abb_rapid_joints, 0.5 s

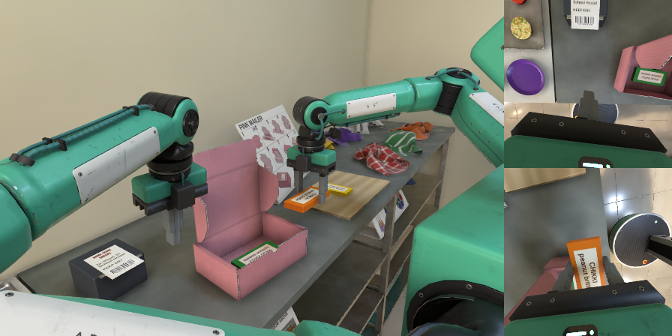R joints 117 38 -106 107 -70 85 -35, 542 -155 144, 0 -1 -100, -98 -18 0, 54. L joints 118 53 -96 116 105 -94 66, 511 237 201, 13 0 -99, 6 -100 1, 0. Torso joints 495. Base. Camera 19 463 501, 73 -60 -33, -65 -76 -4
T_ROB_R: MoveAbsJ [117.1,37.9,-106.2,106.7,-69.9,85.4,-35.2], vmax, fine, tool0;
T_ROB_R: g_MoveTo 54.5;
T_ROB_L: MoveAbsJ [118.0,52.7,-95.9,115.6,105.3,-93.9,66.1], vmax, fine, tool0;
T_ROB_L: g_MoveTo 0.0;
Set_torso [494.7];
Set_base [0.0,0.0,0.0];

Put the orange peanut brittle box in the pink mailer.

T_ROB_R: MoveAbsJ [115.4,19.6,-105.3,95.2,-66.9,82.3,-24.2], vmax, fine, tool0;
T_ROB_R: g_MoveTo 44.6;
T_ROB_L: MoveAbsJ [118.0,52.7,-95.9,115.7,105.3,-93.9,66.2], vmax, fine, tool0;
T_ROB_L: g_MoveTo 0.4;
Set_base [0.0,-0.1,0.0];
